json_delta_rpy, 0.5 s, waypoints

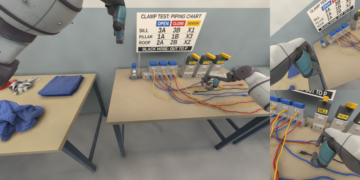R 796 -616 48, 5 34 -94, 100 -5 3, 14, tips 24 34 133, 26 82 136, 9 54 93. L 655 22 429, 0 0 -100, -100 0 0, 13, tips 24 -34 133, 26 -81 135, 8 -55 93. Base. Head -4 40. Camera 227 -6 530, 76 -5 -64, -7 -100 0

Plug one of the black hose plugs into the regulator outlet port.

{"right": {"position": {"x": -3.5, "y": 12.8, "z": -12.7}, "rotation": {"roll": 0.1, "pitch": -0.1, "yaw": 2.5}, "thumb": {"thumb_x": 0.3, "thumb_y": -0.5, "thumb_z": -0.2}, "index": {"index_x": 0.0, "index_y": 0.0, "index_z": -0.1}, "middle": {"middle_x": 0.0, "middle_y": 0.1, "middle_z": -0.3}}, "left": {"position": {"x": 0.3, "y": 0.1, "z": -0.1}, "thumb": {"thumb_x": -0.1, "thumb_y": 0.7, "thumb_z": 0.2}, "index": {"index_x": -0.2, "index_y": 0.6, "index_z": 0.2}, "middle": {"middle_x": 0.0, "middle_y": -0.1, "middle_z": 0.0}}, "base": {"forward": 0.1, "left": 0.0, "turn_left": 0.0}}
